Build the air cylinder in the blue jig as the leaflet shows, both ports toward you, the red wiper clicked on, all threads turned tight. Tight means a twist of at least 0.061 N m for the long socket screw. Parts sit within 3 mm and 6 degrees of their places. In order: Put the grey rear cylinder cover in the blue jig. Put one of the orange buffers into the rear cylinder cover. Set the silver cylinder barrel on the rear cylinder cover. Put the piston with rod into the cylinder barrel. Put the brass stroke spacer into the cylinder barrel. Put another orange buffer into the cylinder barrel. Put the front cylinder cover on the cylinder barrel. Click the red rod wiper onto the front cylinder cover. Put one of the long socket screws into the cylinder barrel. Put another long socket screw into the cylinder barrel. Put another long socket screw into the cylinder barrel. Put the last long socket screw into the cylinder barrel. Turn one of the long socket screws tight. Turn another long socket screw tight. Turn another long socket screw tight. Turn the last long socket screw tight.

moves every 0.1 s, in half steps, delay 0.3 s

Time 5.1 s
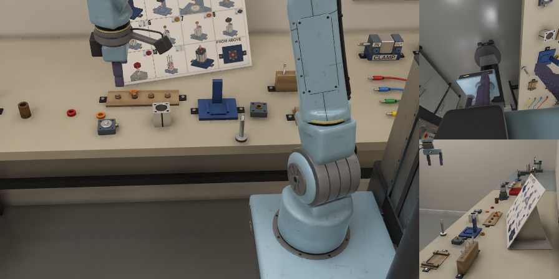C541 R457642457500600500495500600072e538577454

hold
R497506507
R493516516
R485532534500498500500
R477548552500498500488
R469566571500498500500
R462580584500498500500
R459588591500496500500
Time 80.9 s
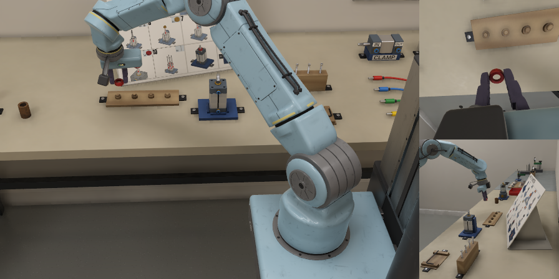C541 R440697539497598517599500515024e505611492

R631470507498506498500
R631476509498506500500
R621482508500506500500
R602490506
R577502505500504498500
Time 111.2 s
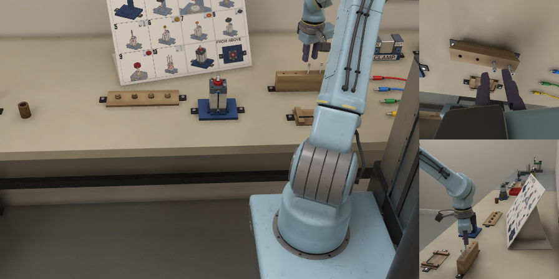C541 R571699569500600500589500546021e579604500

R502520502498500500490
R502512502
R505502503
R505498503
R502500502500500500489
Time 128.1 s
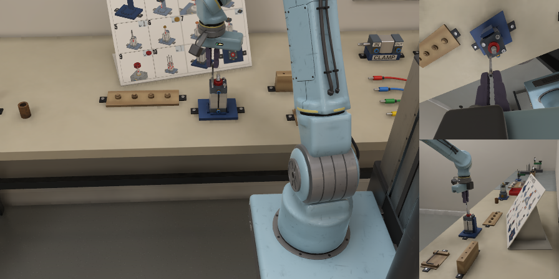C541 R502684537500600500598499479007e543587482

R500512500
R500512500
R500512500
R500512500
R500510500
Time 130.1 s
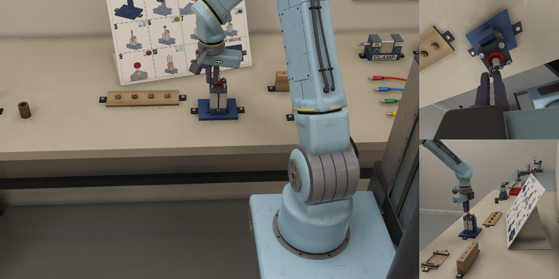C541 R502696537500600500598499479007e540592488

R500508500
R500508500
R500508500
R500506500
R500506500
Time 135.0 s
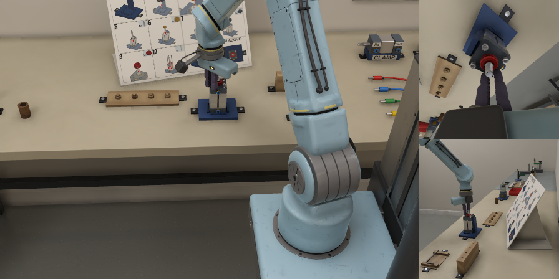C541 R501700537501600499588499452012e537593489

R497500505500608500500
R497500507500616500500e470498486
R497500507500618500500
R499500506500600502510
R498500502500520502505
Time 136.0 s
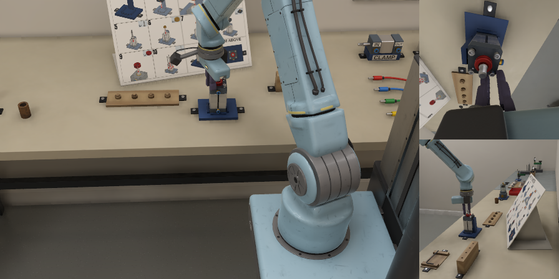C541 R501700538500600499551499414012e532593487

R502500500500480500500
R498500502500570500500
R497498505500610500500
R497498507500616500500e470498486
R499498506500618500500
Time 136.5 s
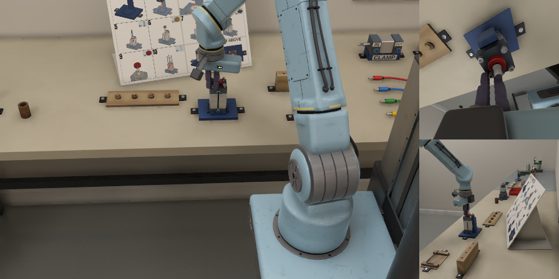C541 R502700536500600499595499467007e537593489

R499500506500602502510
R498500502502518502505
R496500499500432500500
R499500496500390500500e535502517
R501500494500380500500
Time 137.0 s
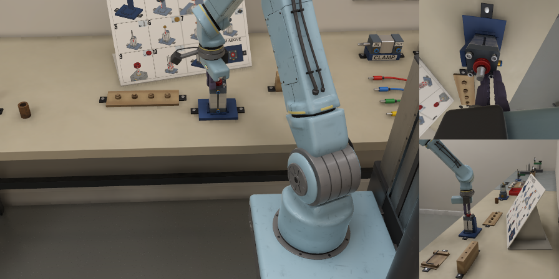C541 R502700538500600499529499404007e530593486

R503500493500384500500
R503500493500400500488
R502500498500482500500e509500504
R498500502500568500500
R497500505500608500500
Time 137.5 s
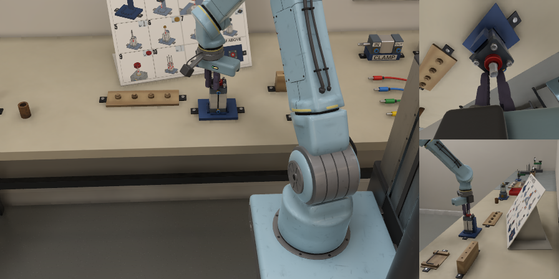C541 R501700537500600500593500463012e537593489

R497500507500618500500
R499500506500618500500e470500486
R499500506500610500500
R501500504500568502500
R498500502500524502500
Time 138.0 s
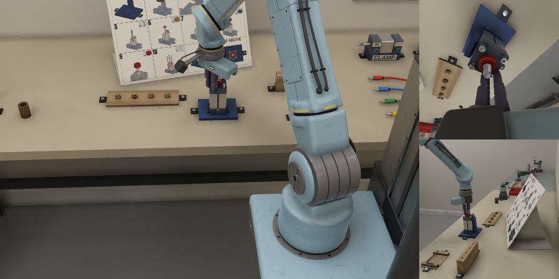C541 R501700537501600499564499423007e533593487

R500500502
hold
R500500500502490500510
R498500498502450500505
R496500499500406500500
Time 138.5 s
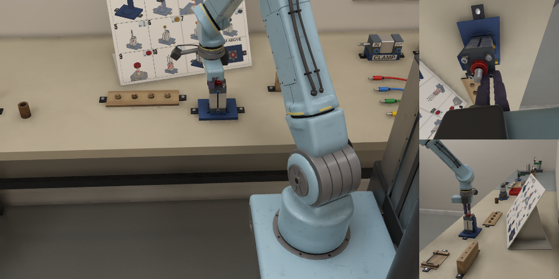C541 R502700538500600499516499401007e529593485

R499500496500388500500e535502519
R501500494500382500500
R503500493500384500500
R503502493500400498488
R502500498500482500500e507500503
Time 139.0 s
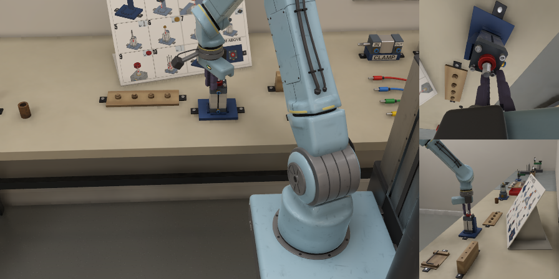C541 R501700537500600500568500427012e534593487

R498500502500570500500
R497500505500610500500
R497500505500618500500e470498486
R499500506500618500500
R501500506500602500510
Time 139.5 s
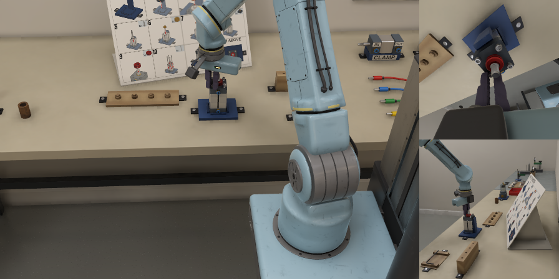C541 R502700536500600499591499458007e537593489

R498500502500520500505
R498500498500432500500
R501500496500390500500e536502516
R501500494500382500500
R503500493500382500500
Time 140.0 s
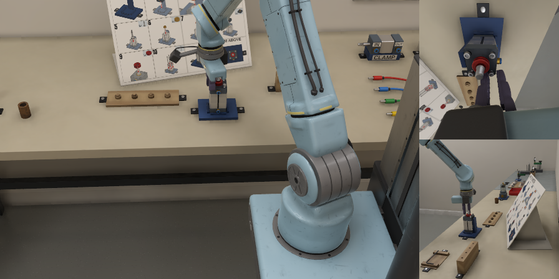C541 R501700538501600499533499406017e530593486

R503500493500398500500
R502500500500482500488
R499500504500568500500e484498493
R497500505500610500500
R497500507500618500500
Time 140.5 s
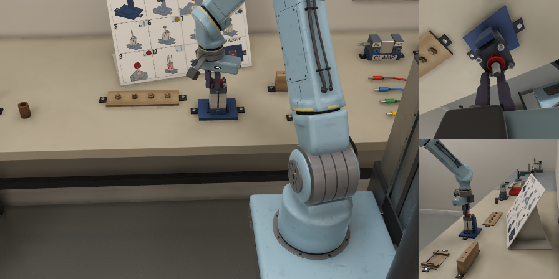C541 R502700536500600500598499481010e538593489

R499500506500618500500
R499500506500602502510e477500489
R498500502500520502505
R498500500500430500500
R499500496500390500500
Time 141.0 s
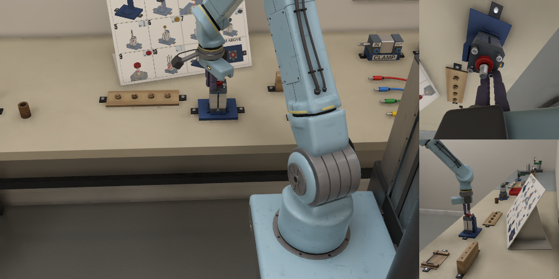C541 R501700537501600499536499407007e530593486

R501500494500382500500e535500517
R503500493502384500500
R503500495502400500488
R502500498500482500500
R498500502498570500500e484500493
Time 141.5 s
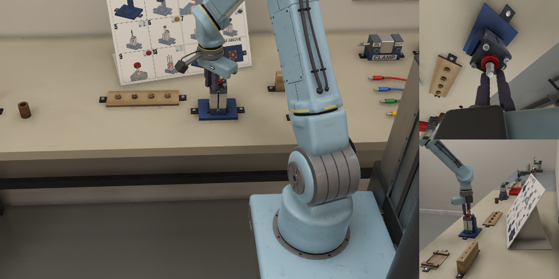C541 R501700537500600499588499453012e538593489

R497500505500610500500
R497500505500616500500
R499500506500618500500e471500488
R499500506500600500510
R498500502500518502505
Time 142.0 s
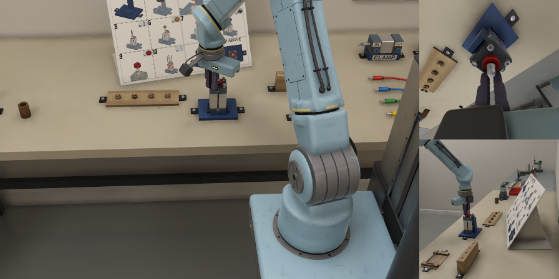C541 R502700537500600500572499430007e533593487

R498502498500430502500
R501500496500388500500
R501500494500382500500e535502517
R501500494500384500500
R505500495500400500488
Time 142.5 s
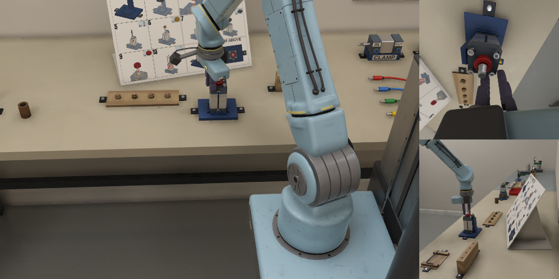C541 R501700538500600500559500419012e534593487

R502500498500480500500e509500502
R498500502500568500500
R497500505500608500500
R497500505500616500500e468498485
R499500506500616500500
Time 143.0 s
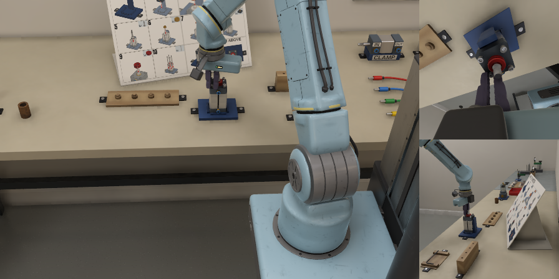C541 R502700536500600499594500467007e537593489

R499500506500600500510
R498500502500518500506
R498500498500430500500e523500513
R501500496500390500500
R501500494500384500500
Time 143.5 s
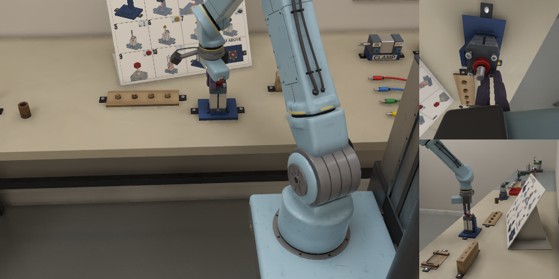C541 R501700538501600499527499404014e530593486

R500500492500382500500
R503500495500398500487e534504513
R502500500500480500500
R499500504500570500500
R497500505500610500500
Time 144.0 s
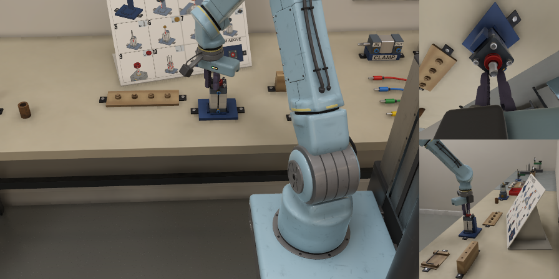C541 R501700536501600499593499462013e537593489

R497500507500616500500e470498486
R499500506500618500500
R499500506500598502510
R498500502502518502506
R498500500502432500500
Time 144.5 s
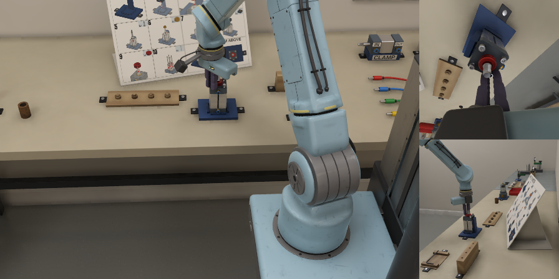C541 R501700537501600499563499423007e534593487

R499500496500392500500e533502519
R501500494500384500500
R503500493500382500500
R503500493500398498487
R502500498500482500500e509502504
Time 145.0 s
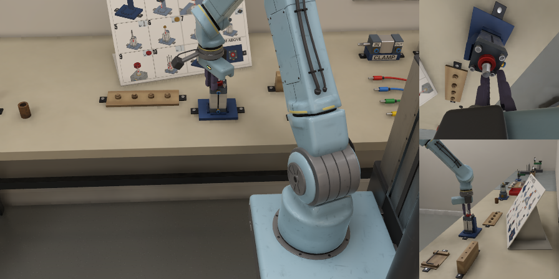C541 R501700537500600500576500435013e536593488

R498500502500570500500
R497500505500610500500
R497500507500618500500
R499500506500618500500e471500488
R499500506500608500500
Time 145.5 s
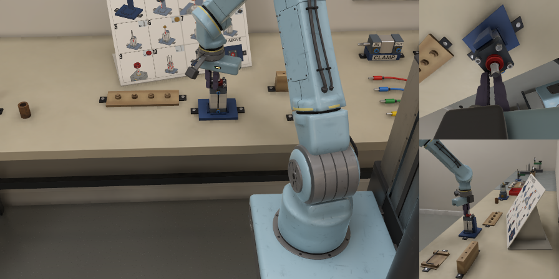C541 R502700536500600500591499458007e537593489

R501500504500566502500
R500500502500524502500
hold
hold
R498500498502452500510
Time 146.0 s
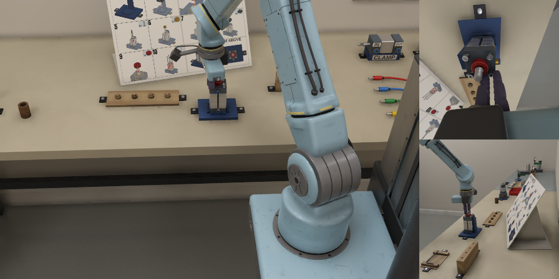C541 R501700538501600499518499402007e530593485

R495500497502402500506
R497500497500382500500
R501502494500382498500e535504519
R503502493500384498500
R505500495500400500483
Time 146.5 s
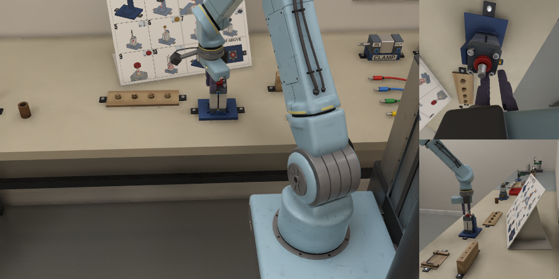C541 R501700537500600500550500413017e532593486

R502500498500484500500
R498500502500568500500
R497500505500610500500e473498488
R497500507500618500500
R499500506500616502500
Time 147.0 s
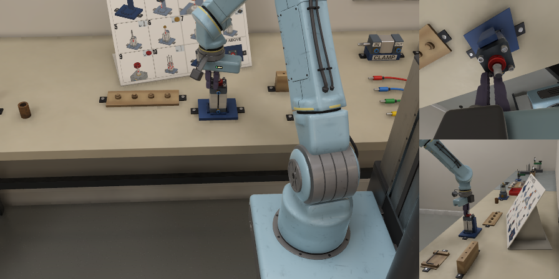C541 R502700536501600500595499467007e537593489

R499500506500600502510
R498500502500520500505
R498500498500432500500e521500512
R499500496500390500500
R501500494500382500500
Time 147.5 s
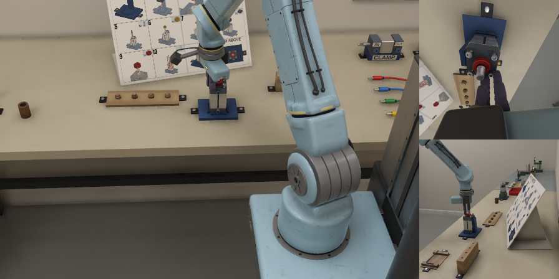C541 R501700538500600499529499404009e530593486

R500500492500382500500e536502516
R505500495500398500488e536502514
R504500499500482500500
R497500503500568500500
R497500505500608500500
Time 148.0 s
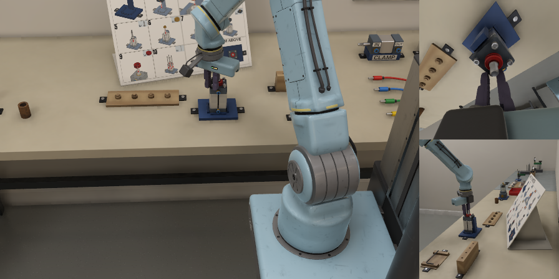C541 R501700536500600499593499463012e538593489

R497500507500616500500e470498486
R499500506500618500500
R499500506500600500510
R498500502500520500506
R498500498500430500500
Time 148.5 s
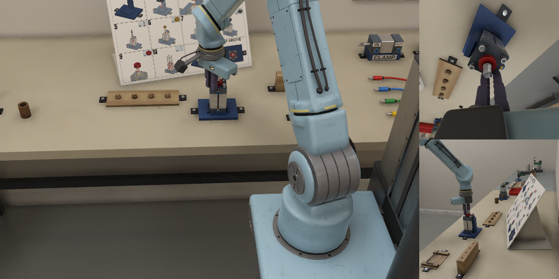C541 R501700537501600499564499423007e534593487

R501500496500390500500e536500516
R501500494500382500500
R503500493500382500500
R503500493500398500487
R502500498500482500500
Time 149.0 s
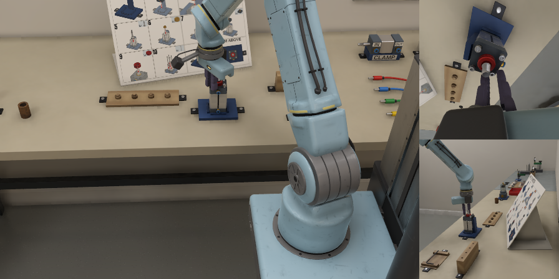C541 R501700537501600499568499427013e534593488

R499500504500568500500e486498493
R497500505500610500500
R497500507500618502500
R499500506500618500500
R499500506500600500510
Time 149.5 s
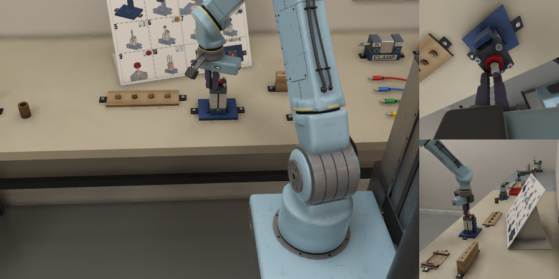C541 R501700536501600499591499458007e537593489

R498500502500518500506e500500500
R498500498500432500500
R502500498500390500500
R499502494500380500500
R503502493500382500500e538502516
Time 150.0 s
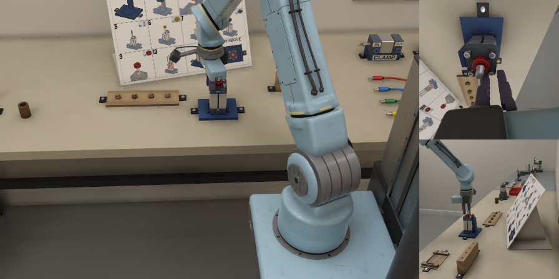C541 R501700537501600499533499406013e531593486

R505500493500398500487
R502498498500480500500
R497500503500570500500
R497500505500610500500
R497500507500618500500e470498486
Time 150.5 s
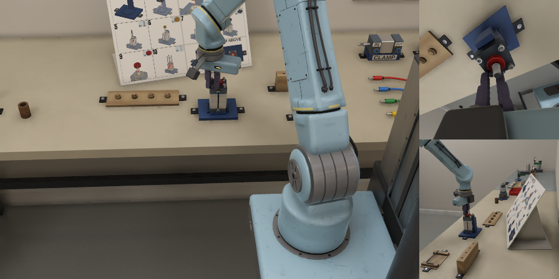C541 R502700536501600499598499480008e539593490

R499500506500618502500
R499500506500600502510
R498500502500520500506
R498500500500432500500e521500512
R502500498500390500500
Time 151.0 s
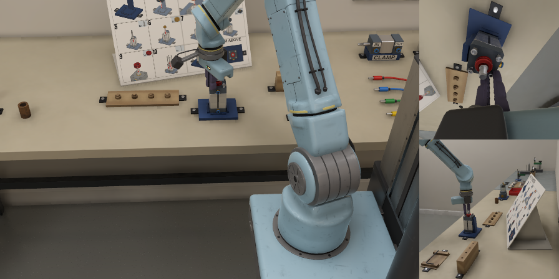C541 R501700537500600499537499407007e531593486

R501500494500382500500
R500500492500382500500e536502514
R505500493502398500487e536502512
R504500499500482500500
R497500503500570500500
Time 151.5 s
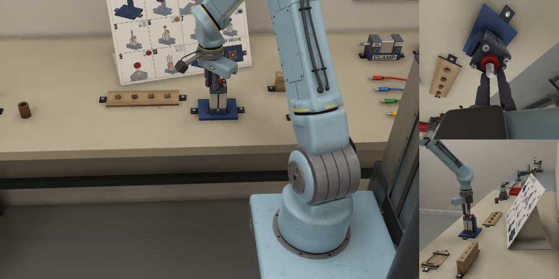C541 R501700537500600499582499443013e536593488

R497500505500610500500
R497500507500618500500
R499500506500618500500e470500486
R499500506500600502510
R498500502500520502506
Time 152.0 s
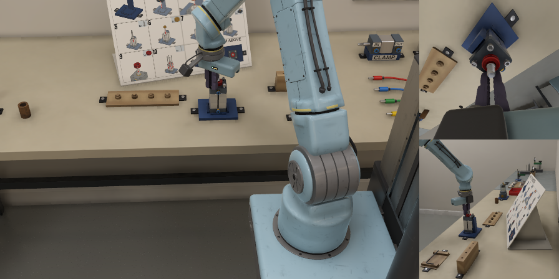C541 R501700537501600500579499439007e536593488

R498500498500430500500
R499500496500390500500
R501500494500382500500e537502518
R503500493500382500500
R505500495500396500487
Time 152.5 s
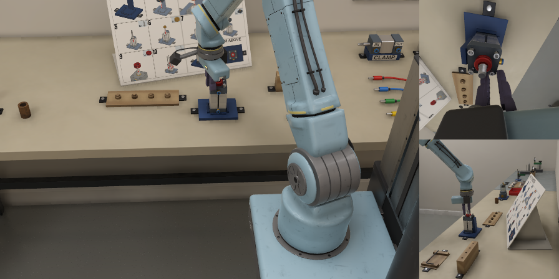C541 R501700537500600499559499419013e534593487

R502500498500480500500
R498500502500570500500
R497500505500610500500e471498488
R497500505500618500500
R497500507500616500500
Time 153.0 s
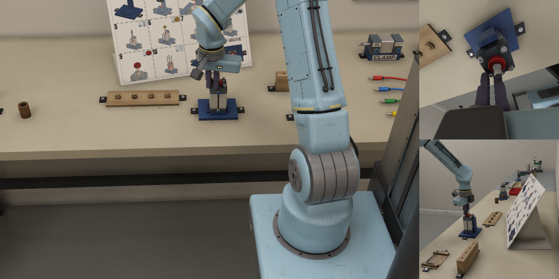C541 R502700536500600499597500475007e539593490

R499500506500608500500
R499500504500570502500
hold
hold
R500500502500500500500
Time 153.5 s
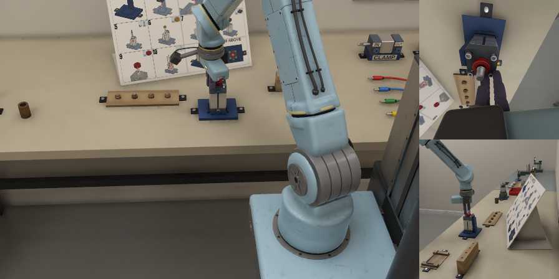C541 R501700538501600499527499404007e530593486

hold
hold
hold
R498502498502450500510e519500510
R495502497502402500506
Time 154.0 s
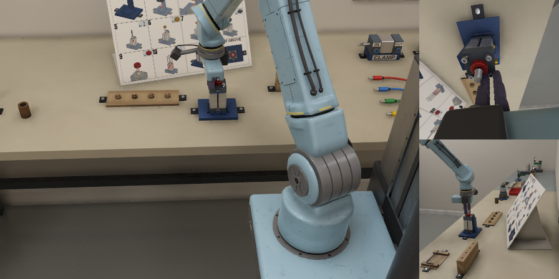C541 R502700538500600499516499401007e529593485

R499500496500384500500
R498500492500382500500
R503500493500382500500e536504514
R505500495500400498487
R504500499500482500500
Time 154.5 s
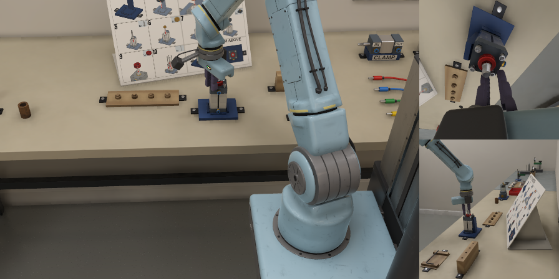C541 R501700537500600500568500427013e534593488

R498500502500570500500
R497500505500610500500e471496488
R497500505500616500500
R499500506500618500500
R499500506500602500510
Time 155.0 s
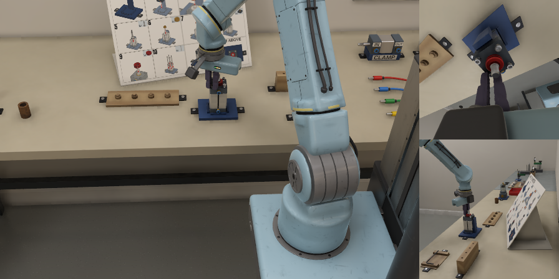C541 R502700536500600499591499458007e537593489

R497500503500518502506e500500500
R496500499500430502500
R501500496500390500500
R501500494500384500500e534502515
R503500493500382500500
